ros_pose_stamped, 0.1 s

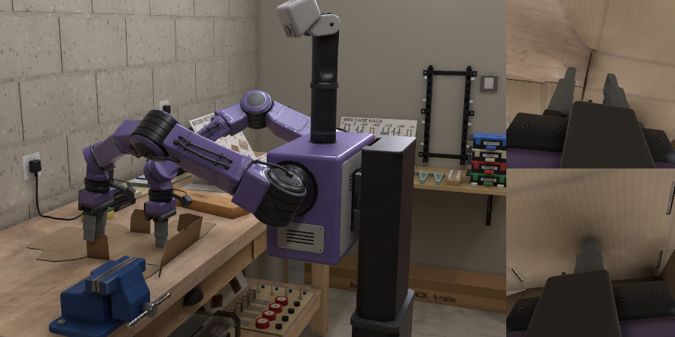R 522 -29 895, 0 5 -100, 8 -100 -5, 0. L 639 116 952, 14 1 -99, 7 -100 0, 40. Base. Camera -398 1443 1487, 39 -90 -22, -92 -40 0
right_pose: {position: {x: 0.5222, y: -0.0289, z: 0.8948}, orientation: {x: -0.999, y: -0.039, z: -0.001, w: 0.026}}
right_gripper: {position: 0.0000}
left_pose: {position: {x: 0.6386, y: 0.1156, z: 0.9515}, orientation: {x: -0.997, y: -0.037, z: -0.070, w: 0.004}}
left_gripper: {position: 0.0400}
base: {forward: 0.0000, left: 0.0000, turn_left: 0.000}

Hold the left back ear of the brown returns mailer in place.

right_pose: {position: {x: 0.5220, y: -0.0298, z: 0.8829}, orientation: {x: -0.999, y: -0.039, z: 0.003, w: 0.025}}
left_pose: {position: {x: 0.6408, y: 0.1157, z: 0.9497}, orientation: {x: -0.997, y: -0.037, z: -0.068, w: 0.004}}
left_gripper: {position: 0.0009}
